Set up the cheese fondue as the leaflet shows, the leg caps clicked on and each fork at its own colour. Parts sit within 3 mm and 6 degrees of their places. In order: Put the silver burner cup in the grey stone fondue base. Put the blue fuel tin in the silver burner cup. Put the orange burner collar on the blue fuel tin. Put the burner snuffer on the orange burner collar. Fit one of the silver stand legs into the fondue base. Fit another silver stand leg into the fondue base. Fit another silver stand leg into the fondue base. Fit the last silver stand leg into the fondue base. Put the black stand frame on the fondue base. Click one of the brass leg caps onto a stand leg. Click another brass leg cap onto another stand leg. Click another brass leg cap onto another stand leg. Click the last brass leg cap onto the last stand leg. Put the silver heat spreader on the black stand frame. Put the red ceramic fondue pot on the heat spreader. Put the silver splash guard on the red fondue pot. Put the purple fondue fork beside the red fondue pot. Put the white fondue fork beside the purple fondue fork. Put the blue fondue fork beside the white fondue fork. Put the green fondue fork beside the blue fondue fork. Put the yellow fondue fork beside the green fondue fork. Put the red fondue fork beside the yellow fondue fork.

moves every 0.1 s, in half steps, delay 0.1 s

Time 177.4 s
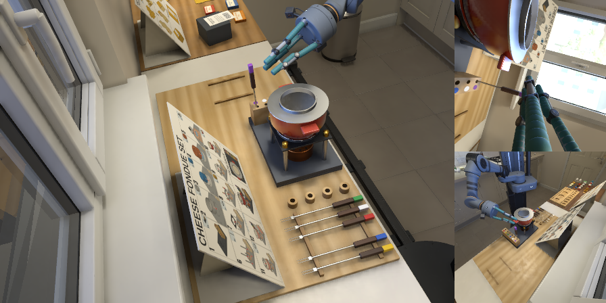C547 R508651462423526442540449424023e592592472

R508472443523472506500
R507480437523472506500
R506488435524472508500
R508494434526472507500
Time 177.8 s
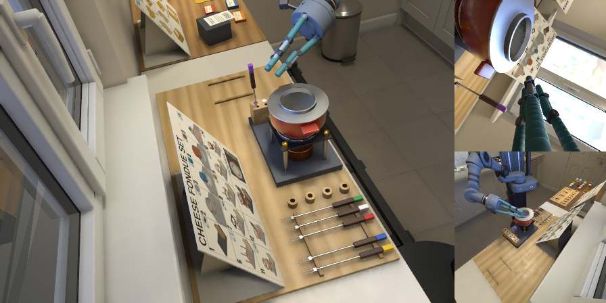C547 R509645450434534433557465426023e591585465

R508500436525474506500
R510504435525474506500
R511510437525472506500
R511514437525472506500
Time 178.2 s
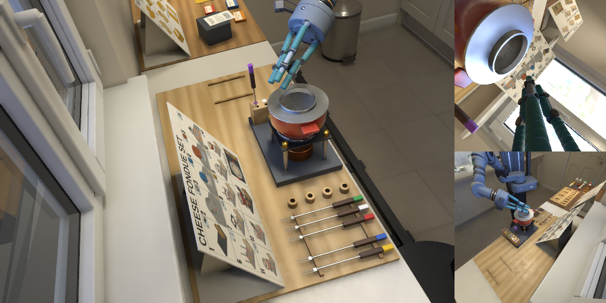C547 R511644435446545429572482433023e589579457

R509518437523472506500
R510520439523474506500e491490464
R511524441525474506500e494488461
R512524443525474506500e492490461
